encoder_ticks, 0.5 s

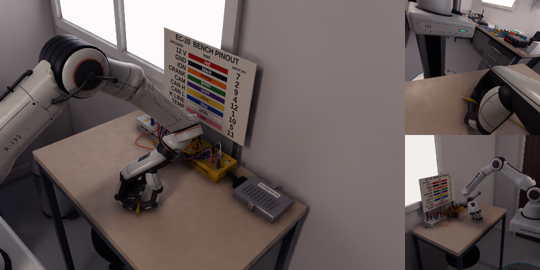R joints 2 51 86 -135 -98 74, 502 6 -3, -24 -21 -95, -67 74 0, 0, tips 25 52 154, 26 82 157, 9 62 105, -14 57 94, -30 56 84. Torso joints 582. Base. Camera 57 -570 778, 65 51 -57, 65 -76 6
2075,2629,3031,507,937,2891,0,25,52,154,26,82,157,9,62,105,-14,57,94,-30,56,84,582,0,0,2048

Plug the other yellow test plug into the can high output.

2074,2632,3030,507,939,2890,0,28,76,140,31,58,142,9,61,100,-14,57,90,-29,57,80,582,0,0,2048
